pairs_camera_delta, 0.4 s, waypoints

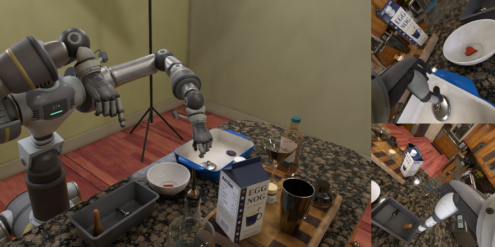R -194 -14 817, -3 90 44, 78 30 -55, 61, tips 13 -11 103, 13 89 104, 5 36 63, -9 34 55, -18 33 51. L 46 115 1184, -3 90 44, -32 -43 85, 23, tips 13 -15 90, 13 -64 91, 5 -36 62, -8 -34 55, -18 -34 49. Camera 718, 3 -90 -44

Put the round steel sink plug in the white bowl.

R: position x=+0 y=+0 z=+0 grip=+1 thumb thumb_x=+0 thumb_y=+0 thumb_z=+0 index index_x=+0 index_y=+0 index_z=+0 middle middle_x=+0 middle_y=+0 middle_z=+0 ring ring_x=+0 ring_y=+0 ring_z=+0 little little_x=+0 little_y=+0 little_z=+0 | L: position x=+44 y=+7 z=+51 rotation rx=+0.2 ry=-2.2 rz=-1.1 grip=-1 thumb thumb_x=+1 thumb_y=+0 thumb_z=+0 index index_x=+0 index_y=+0 index_z=+0 middle middle_x=+0 middle_y=+0 middle_z=+0 ring ring_x=+0 ring_y=+1 ring_z=+0 little little_x=+1 little_y=+0 little_z=+1
